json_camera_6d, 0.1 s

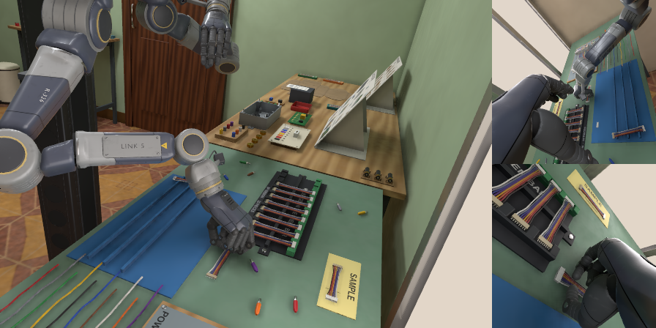R -37 188 729, -17 95 27, 93 24 -27, 3, tips 18 34 106, 18 58 108, 7 45 62, -10 43 56, -22 42 51. L -102 -267 909, -11 98 19, -8 -20 98, 96, tips 15 12 123, 21 -106 124, 4 -106 125, -13 -107 122, -28 -104 102. Base. Camera 490, 12 -89 -44
{"right": {"position": [-0.037, 0.188, 0.729], "rotation": [0.324, -0.210, 0.922, 0.931, 0.244, -0.272], "gripper": 0.003, "thumb": [0.018, 0.034, 0.106], "index": [0.018, 0.058, 0.108], "middle": [0.007, 0.045, 0.062], "ring": [-0.010, 0.043, 0.056], "little": [-0.022, 0.042, 0.051]}, "left": {"position": [-0.102, -0.267, 0.909], "rotation": [-0.991, -0.089, -0.102, -0.082, -0.203, 0.976], "gripper": 0.096, "thumb": [0.015, 0.012, 0.123], "index": [0.021, -0.106, 0.124], "middle": [0.004, -0.106, 0.125], "ring": [-0.013, -0.107, 0.122], "little": [-0.028, -0.104, 0.102]}, "base": [0.000, 0.000, 0.000]}

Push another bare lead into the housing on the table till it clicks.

{"right": {"position": [-0.032, 0.183, 0.739], "rotation": [0.326, -0.217, 0.920, 0.931, 0.241, -0.273], "gripper": 0.000, "thumb": [0.018, 0.040, 0.103], "index": [0.019, 0.052, 0.105], "middle": [0.007, 0.046, 0.062], "ring": [-0.010, 0.043, 0.056], "little": [-0.021, 0.041, 0.052]}, "left": {"position": [-0.102, -0.267, 0.908], "rotation": [-0.991, -0.089, -0.102, -0.082, -0.203, 0.976], "gripper": 0.096, "thumb": [0.015, 0.012, 0.123], "index": [0.021, -0.106, 0.124], "middle": [0.004, -0.106, 0.125], "ring": [-0.013, -0.107, 0.122], "little": [-0.028, -0.104, 0.102]}, "base": [0.000, 0.000, 0.000]}
